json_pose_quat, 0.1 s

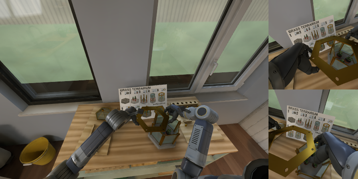R 467 -249 247, 1 46 -89, 100 -3 0, 36, tips 13 11 124, 15 82 125, 6 44 73, -10 40 65, -21 40 58. L 470 -61 248, -2 -44 -90, -100 2 1, 36, tips 14 -12 124, 15 -83 125, 6 -44 72, -10 -40 65, -22 -40 59. Base. Camera 118 -8 802, 75 -7 -66, -9 -100 0
{"right": {"position": [0.467, -0.249, 0.247], "rotation": [0.168, -0.697, -0.676, -0.170], "gripper": 0.036, "thumb": [0.013, 0.011, 0.124], "index": [0.015, 0.082, 0.125], "middle": [0.006, 0.044, 0.073], "ring": [-0.010, 0.040, 0.065], "little": [-0.021, 0.040, 0.058]}, "left": {"position": [0.470, -0.061, 0.248], "rotation": [0.166, 0.682, -0.695, 0.156], "gripper": 0.036, "thumb": [0.014, -0.012, 0.124], "index": [0.015, -0.083, 0.125], "middle": [0.006, -0.044, 0.072], "ring": [-0.010, -0.040, 0.065], "little": [-0.022, -0.040, 0.059]}, "base": [0.000, 0.000, 0.000]}

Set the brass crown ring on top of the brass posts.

{"right": {"position": [0.465, -0.296, 0.252], "rotation": [0.170, -0.693, -0.680, -0.168], "thumb": [0.015, 0.012, 0.124], "middle": [0.006, 0.044, 0.072], "little": [-0.021, 0.040, 0.057]}, "left": {"position": [0.466, -0.108, 0.253], "rotation": [0.165, 0.686, -0.689, 0.163], "gripper": 0.035, "thumb": [0.015, -0.012, 0.124], "index": [0.015, -0.081, 0.125], "little": [-0.021, -0.040, 0.059]}}
